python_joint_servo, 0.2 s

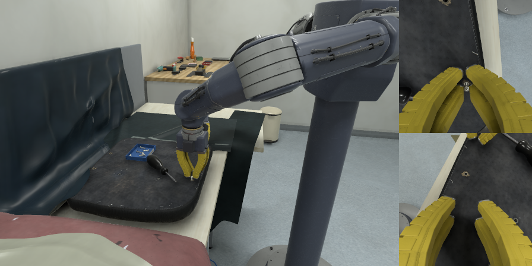R joints 36 30 -53 101 -121 71 -65, 521 3 95, 1 77 -64, 100 1 3, 31. L joints 86 37 -115 104 -119 73 -60, 540 191 88, -2 -4 -100, -94 33 0, 3. Camera 548 957 563, -3 -92 -39, -100 3 1
right.servo_j([0.625, 0.516, -0.924, 1.759, -2.111, 1.237, -1.140])
right.gripper.move(0.031)
left.servo_j([1.498, 0.637, -2.015, 1.808, -2.074, 1.272, -1.048])
left.gripper.move(0.003)

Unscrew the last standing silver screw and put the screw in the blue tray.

right.servo_j([0.621, 0.512, -0.927, 1.748, -2.109, 1.237, -1.144])
right.gripper.move(0.030)
left.servo_j([1.434, 0.658, -1.928, 1.795, -2.149, 1.327, -0.549])
left.gripper.move(0.000)
